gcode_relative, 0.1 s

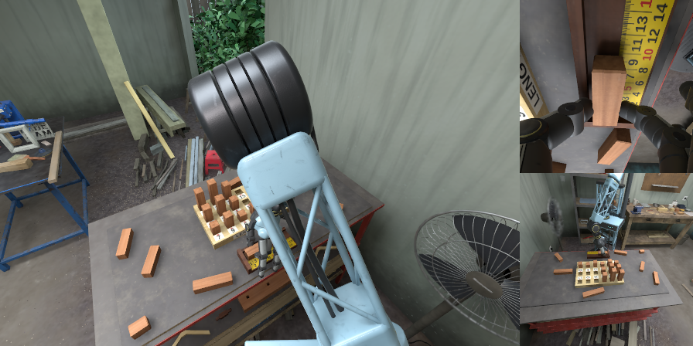R 486 212 63, -18 30 -94, -86 -50 1, 26, tips 0 -26 175, 30 94 176, 0 23 178, -30 95 176. Base. Camera 25 202 822, 76 -1 -65, -2 -100 0

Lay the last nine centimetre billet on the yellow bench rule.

G91 G1 X0.6 Y4.3 Z-0.5 A0.2 B-0.2 C0.0 S12.6
M100 (thumb) 0.0 -3.8 1.5
M100 (index) 0.0 2.1 -1.2
M100 (middle) 0.0 7.1 2.5
M100 (ring) 0.0 2.3 -1.1
